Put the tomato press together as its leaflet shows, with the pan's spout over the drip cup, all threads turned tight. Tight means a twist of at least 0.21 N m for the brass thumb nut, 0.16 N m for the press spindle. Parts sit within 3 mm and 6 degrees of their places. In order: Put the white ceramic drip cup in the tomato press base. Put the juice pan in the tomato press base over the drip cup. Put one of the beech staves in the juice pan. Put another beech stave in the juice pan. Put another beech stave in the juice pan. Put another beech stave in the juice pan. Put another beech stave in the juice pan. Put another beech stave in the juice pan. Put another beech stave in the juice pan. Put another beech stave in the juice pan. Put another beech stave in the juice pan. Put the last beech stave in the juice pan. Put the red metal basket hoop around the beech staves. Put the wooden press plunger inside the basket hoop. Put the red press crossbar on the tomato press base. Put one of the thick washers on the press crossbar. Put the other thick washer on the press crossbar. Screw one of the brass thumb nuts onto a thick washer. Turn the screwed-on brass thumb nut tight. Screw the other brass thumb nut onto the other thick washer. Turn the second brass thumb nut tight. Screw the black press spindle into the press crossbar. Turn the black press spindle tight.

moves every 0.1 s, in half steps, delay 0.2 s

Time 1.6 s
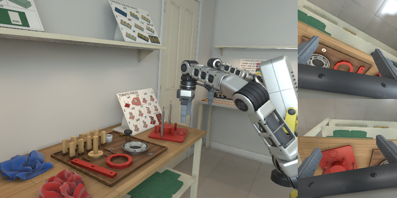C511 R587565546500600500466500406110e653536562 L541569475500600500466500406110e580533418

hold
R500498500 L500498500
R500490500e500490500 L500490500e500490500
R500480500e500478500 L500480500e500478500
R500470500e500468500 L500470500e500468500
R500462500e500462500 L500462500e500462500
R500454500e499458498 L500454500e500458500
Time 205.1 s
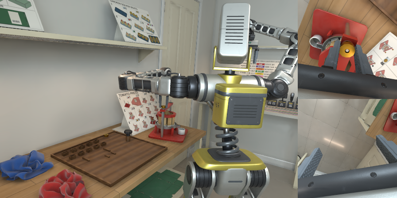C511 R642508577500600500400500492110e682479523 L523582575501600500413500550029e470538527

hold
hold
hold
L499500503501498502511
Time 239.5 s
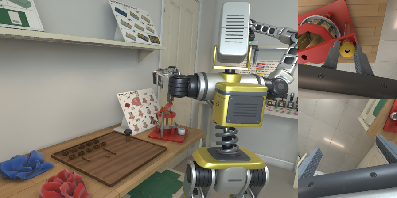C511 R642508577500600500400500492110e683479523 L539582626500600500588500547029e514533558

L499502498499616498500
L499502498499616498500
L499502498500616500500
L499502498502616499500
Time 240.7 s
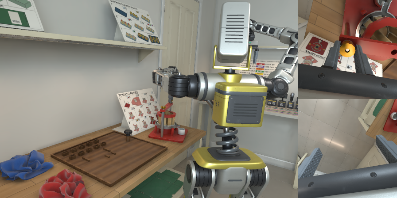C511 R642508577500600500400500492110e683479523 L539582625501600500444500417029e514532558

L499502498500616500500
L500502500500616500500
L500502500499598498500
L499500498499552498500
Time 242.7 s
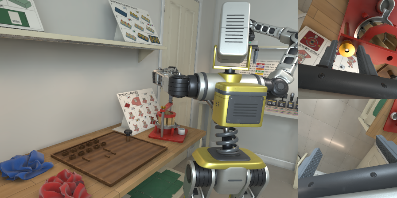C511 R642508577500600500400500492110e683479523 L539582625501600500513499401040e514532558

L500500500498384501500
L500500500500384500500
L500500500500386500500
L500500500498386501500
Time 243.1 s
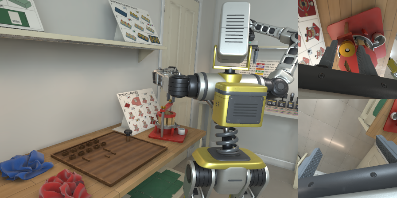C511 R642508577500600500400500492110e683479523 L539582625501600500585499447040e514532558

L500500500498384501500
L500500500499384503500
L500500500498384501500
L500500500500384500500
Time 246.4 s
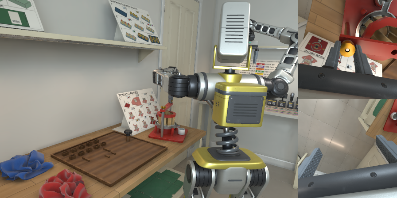C511 R642508577500600500400500492110e683479523 L539582626500600499436500423027e515532558

L501500497499616498500
L501500497499612498500
L499500498499576498500
L499500498499530498500
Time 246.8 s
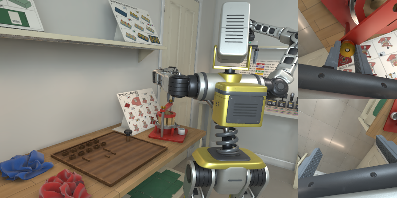C511 R642508577500600500400500492110e683479523 L539582626500600500401500489027e515532558

hold
hold
L499500498499500498512
hold
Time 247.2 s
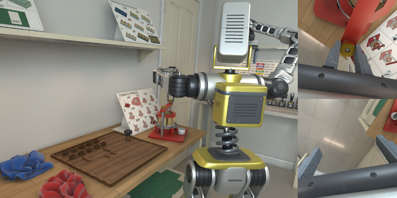C511 R642508577500600500400500492110e683479523 L539582626500600500401500513027e515532558

hold
hold
L500502500500486500500
L500500500500456500500
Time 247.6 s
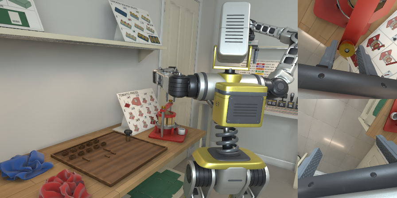C511 R642508577500600500400500492110e683479523 L539582625501600499401501513039e515532558

L500500500500424500500
L500500500500402500500
L500500500498390501500
L500500500498384501500
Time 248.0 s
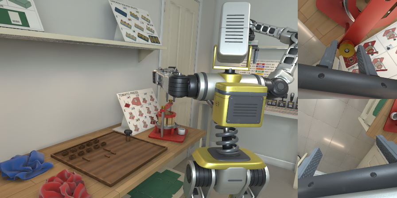C511 R642508577500600500400500492110e683479523 L539582625501600500407501462039e514532558

L502500499500384500500
L500500500500384500500
L500500500498384501500
L500500500498386501500
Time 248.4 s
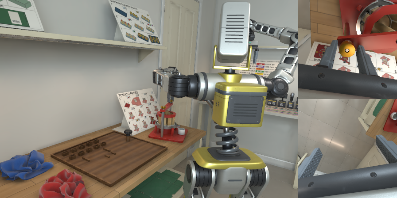C511 R642508577500600500400500492110e683479523 L539582625501600499470500405039e514532558

L500500500501386502500
L500500500501384502500
L500500500500384500500
L500500500500384500500
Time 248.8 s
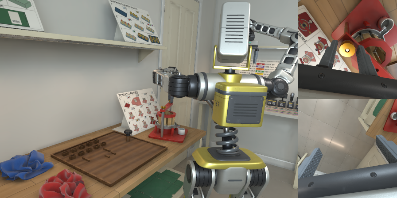C511 R642508577500600500400500492110e683479523 L539582625500600500554500416039e514532558

L500500500498384501500
L500500500498384501500
L500500500500384500500
L500500500500384500500
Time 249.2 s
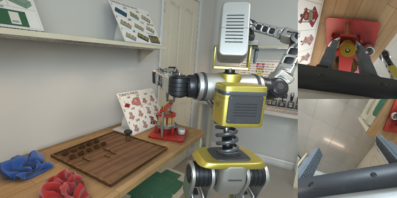C511 R642508577500600500400500492110e683479523 L539582625500600499598499478039e515532558

Re500500500 L500500500500384500500e503508501
L500500500498386501500
L500500500498386501500
L500500500498384501500
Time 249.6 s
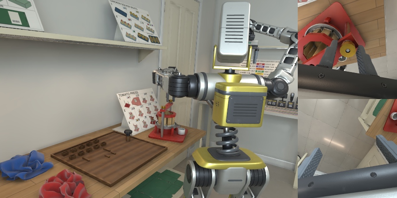C511 R642508577500600500400500492110e683479523 L539582625501600499572500569039e514533558

L502500499500402500500
L500500500500448500500
L500500500500484500478
hold
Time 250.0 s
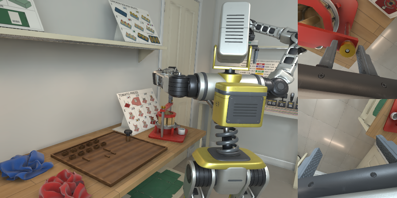C511 R642508577500600500400500492110e683479523 L539582625501600500515500599039e514534558

L500500500
hold
L499500498500514500500
L499500498500546500500
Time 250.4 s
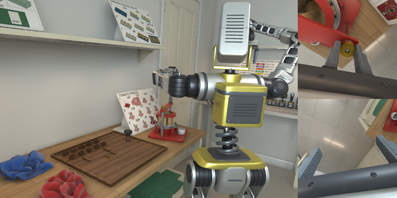C511 R642508577500600500400500492110e683479523 L539582625501600500512500599027e514534558

L499500498500576500500
L499500498500598500500
L499500498500612500500
L499500498502616499500
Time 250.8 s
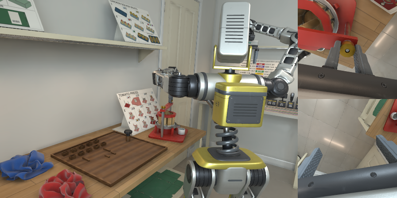C511 R642508577500600500400500492110e683479523 L539582625501600499551500586027e515533558

L499500498502618499500
L499500498502618499500
L499500498501616497500
L499500498499616498500
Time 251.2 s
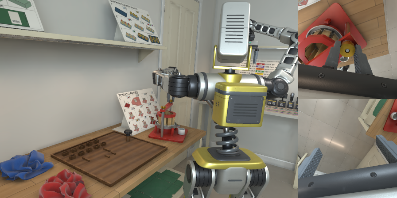C511 R642508577500600500400500492110e683479523 L539582625500600499599500516027e514533558

L499500498499618498500
L499500498501618497500
L499500498501616497500
L499500498499616498500
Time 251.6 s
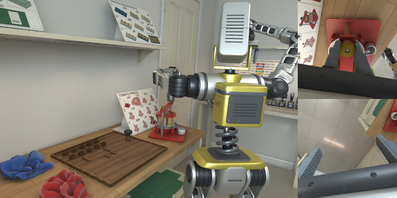C511 R642508577500600500400500492110e683479523 L539582625500600500567500426027e514533558

L499500498500616500500
L499500498500616500500
L499500498499616498500
L499500498499616498500
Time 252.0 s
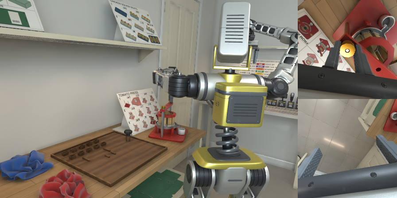C511 R642508577500600500400500492110e683479523 L539582625500600500485500401027e514533558

L499500498502616499500
L499500498502616499500
L499500498499616498500
L499500498499616498500
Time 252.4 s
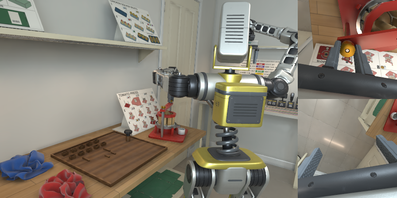C511 R642508577500600500400500492110e683479523 L539583625500600500414500449027e514533558

L499500498502598499500
L499500498500552500500
hold
hold
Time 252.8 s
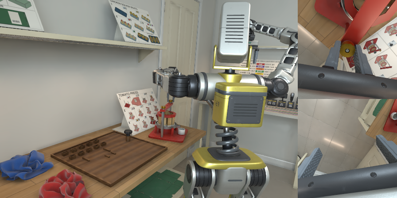C511 R642508577500600500400500492110e683479523 L539583625500600500401500513027e514532558

L499500498499500498512
hold
hold
hold
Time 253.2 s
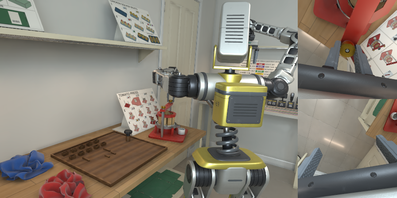C511 R642508577500600500400500492110e683479523 L539583625501600499401501514039e514533558

L501500502500496500500
L501500502500472500500
L500500500501440502500
L500500500498412501500
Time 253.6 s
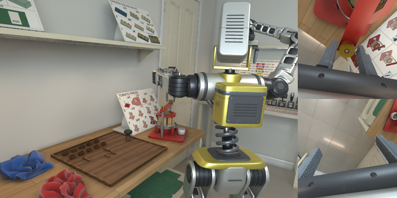C511 R642508577500600500400500492110e683479523 L539583625501600499400501505039e514533558

L500500500498394501500
L500500500500386500500
L500500500500384500500
L500500500500384500500
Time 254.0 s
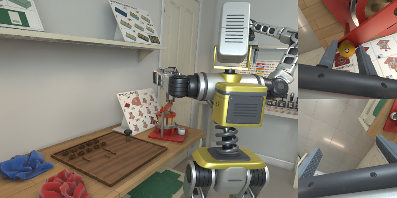C511 R642508577500600500400500492110e683479523 L539583625501600499424500435039e514533558

L500500500498384501500
L500500500498384501500
L500500500500384500500
L500500500501384502500
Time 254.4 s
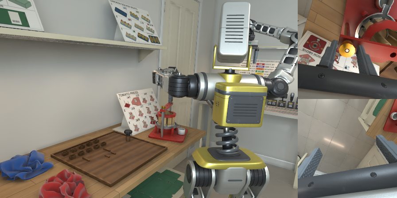C511 R642508577500600500400500492110e683479523 L539583625501600499491499400039e515533558

L500500500498384501500
L500500500498386501500
L500500500500386500500
L500500500500384500500
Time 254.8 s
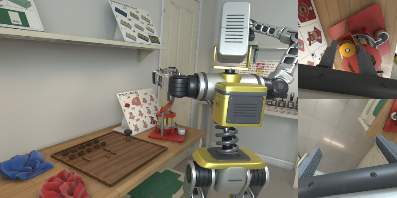C511 R642508577500600500400500492110e683479523 L539583625501600499571499430039e515533558

L500500500498384501500
L500500500498384501500
L500500500500384500500
L500500500500384500500
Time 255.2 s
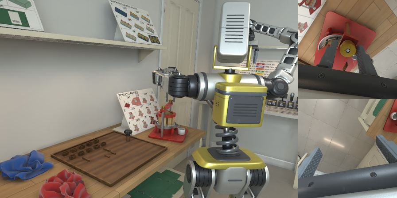C511 R642508577500600500400500492110e683479523 L539583625501600499599499510039e515533558

L500500500498384501500
L500500500498384501500
L500500500498388501500
L500500500500424500500
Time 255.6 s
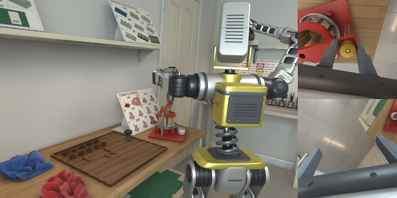C511 R642508577500600500400500492110e683479523 L539583625501600499555500583039e514533558

L502500499500470500478
hold
hold
hold
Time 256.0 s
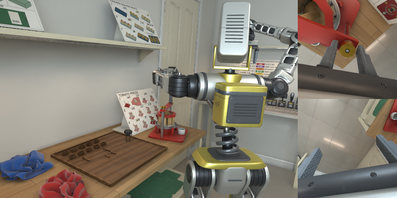C511 R642508577500600500400500492110e683479523 L539583626501600500513500599027e514533558

L499500498500504500500
L500500500500528500500
L500502500500562500500
L500502500500590500500
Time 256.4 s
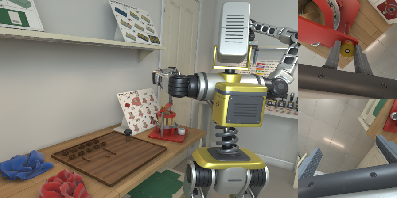C511 R642508577500600500400500492110e683479523 L539583626501600500528500596027e514533558

L499502498500606500500
L499502498500612500500
L499502498502616499500
L499502498502616499500
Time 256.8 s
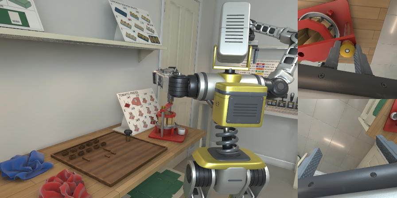C511 R642508577500600500400500492110e683479523 L539583626500600499589500546027e515533558

L499502498502616499500
L499502498499616498500
L499502498499616498500
L499502498499616498500
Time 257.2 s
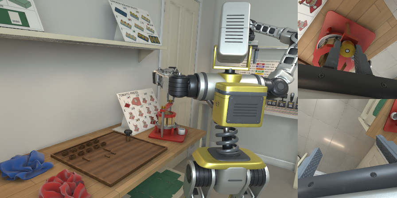C511 R642508577500600500400500492110e683479523 L539583626500600500596500471027e515533558

L499502498501616497500
L499502498501616497500
L499502498499616498500
L499502498500614500500
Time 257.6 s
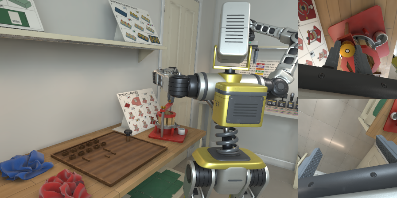C511 R642508577500600500400500492110e683479523 L539583626501600500539500408027e514533558

L499502498500614500500
L499502498500616500500
L499502498499616498500
L499502498499616498500
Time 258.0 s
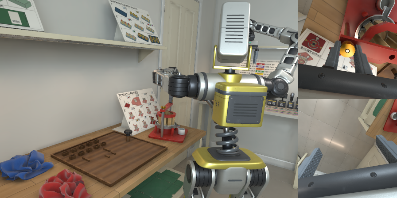C511 R642508577500600500400500492110e683479523 L539583625500600500454500411027e514532558

L499502498502616499500
L500502500502616499500
L500502500499612498500
L500502500499576498500
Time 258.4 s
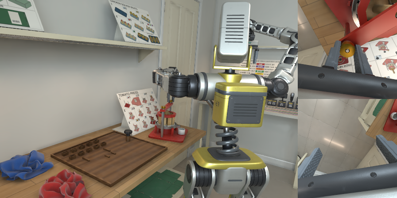C511 R642508577500600500400500492110e683479523 L539583625500600500402500479027e514532558

L500502500499530498500
hold
hold
L500502500500500500512
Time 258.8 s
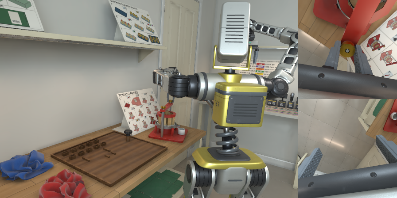C511 R642508577500600500400500492110e683479523 L539583625500600499401500514027e515532558

hold
hold
hold
L500498500499498498500
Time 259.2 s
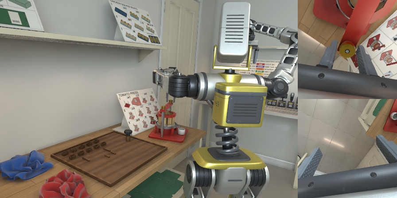C511 R642508577500600500400500492110e683479523 L539583625500600499401500514039e514532558

L500498500499474498500
L500500500500444500500
L500500500501418502500
L500500500500402500500
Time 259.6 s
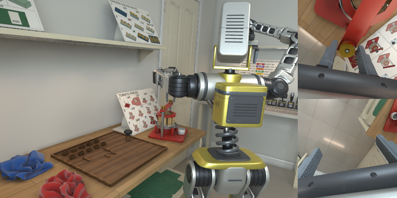C511 R642508577500600500400500492110e683479523 L539583625501600499400501493039e514532558

L500500500500396500500
L500500500498394501500
L500500500498394501500
L500500500500394500500
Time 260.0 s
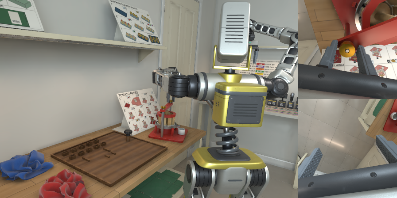C511 R642508577500600500400500492110e683479523 L539583625500600499442499419039e514532558

L500500500500394500500
L500500500500394500500
L500500500500394500500
L500500500498394501500
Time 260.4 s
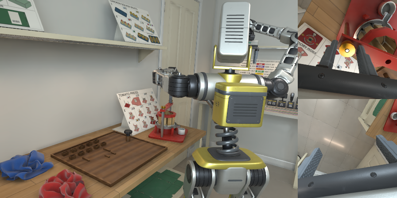C511 R642508577500600500400500492110e683479523 L539583625501600499508499400039e514533558

L500500500498394501500
L500500500500394500500
L500500500500394500500
L500500500498394501500
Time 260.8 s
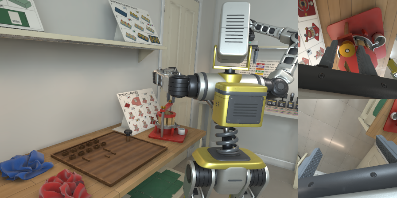C511 R642508577500600500400500492110e683479523 L539583625501600500584499445039e514533558

L500500500498394501500
L500500500501394502500
L500500500501394502500
L500500500498396501500
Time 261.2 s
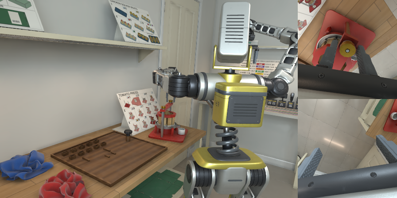C511 R642508577500600500400500492110e683479523 L539583625501600500597499523039e514533558

L500500500498430501500
L500500500500472500478
hold
hold
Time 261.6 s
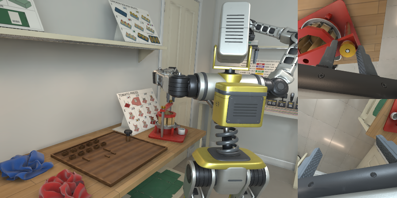C511 R642508577500600500400500492110e683479523 L539583625500600499580500561031e514533558

hold
L500500500500502500500
L500500500500528500500
L499500498500562500500
L499500498500588500500
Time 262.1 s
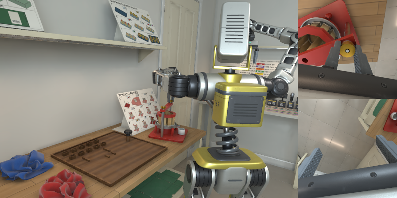C511 R642508577500600500400500492110e683479523 L539583625500600500584500554027e514533558

L500500500500604500500
L500500500502612499500
L500500500501614497500
L500500500499614498500
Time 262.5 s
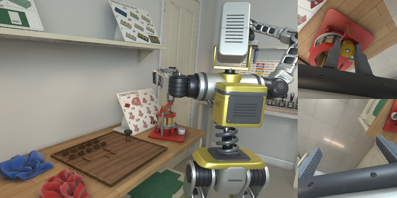C511 R642508577500600500400500492110e683479523 L539583625500600500598500482027e514533558

L500500500501614497500
L500500500501614497500
L500500500499614498500
L500500500499614498500
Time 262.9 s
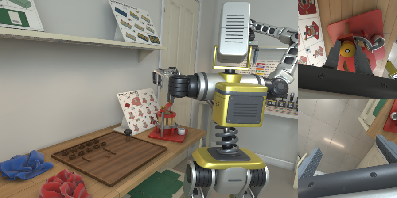C511 R642508577500600500400500492110e683479523 L539583625500600500540499408027e514533558

L500500500499612498500
L499500498499594498500
L499500498499572498500
L499500498499558498500
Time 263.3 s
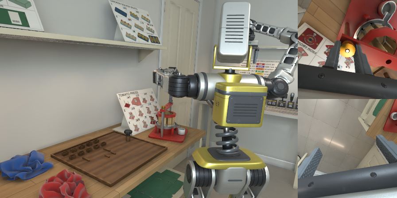C511 R642508577500600500400500492110e683479523 L539583626500600499472500404027e515532558

L500500500500556500500
L500500500500556500500
L499500498500556500500
L499500498500540500500
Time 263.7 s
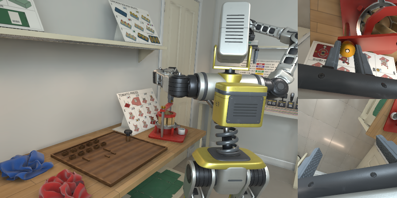C511 R642508577500600500400500492110e683479523 L539583626500600499435500424027e515532558

hold
hold
L501500497500504500512
hold
